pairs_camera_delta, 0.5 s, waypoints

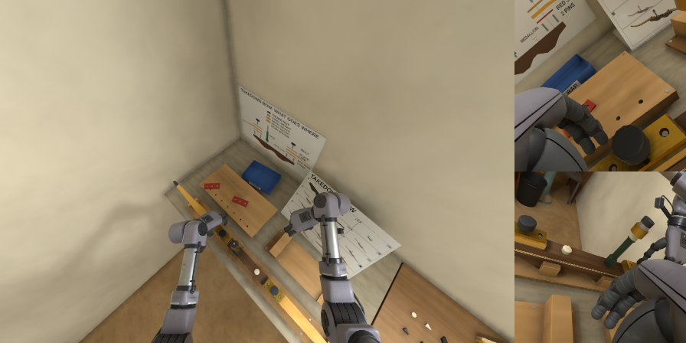R 170 247 774, 0 53 85, -97 21 -13, 47, tips 15 16 124, 23 78 125, 5 78 126, -11 40 66, -27 38 59. L -182 261 856, 0 53 85, -69 61 -38, 55, tips 15 -12 124, 24 -82 125, 5 -82 125, -11 -40 66, -27 -38 59. Base. Head 0 58. Camera 968, 0 -53 -85

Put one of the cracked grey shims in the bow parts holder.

R: position x=+0 y=+0 z=+0 grip=+1 thumb thumb_x=+0 thumb_y=+0 thumb_z=+0 index index_x=+0 index_y=+0 index_z=+0 middle middle_x=+0 middle_y=+0 middle_z=+0 ring ring_x=+0 ring_y=+0 ring_z=+0 little little_x=+0 little_y=+0 little_z=-1 | L: position x=+0 y=+8 z=+12 rotation rx=+0.1 ry=+0.0 rz=+0.0 grip=-3 thumb thumb_x=+0 thumb_y=-3 thumb_z=+0 index index_x=+0 index_y=+2 index_z=+0 middle middle_x=+0 middle_y=+1 middle_z=+0 ring ring_x=+0 ring_y=+0 ring_z=+0 little little_x=+0 little_y=+0 little_z=+0 | base forward=+0 left=+0 turn_left=+0.0
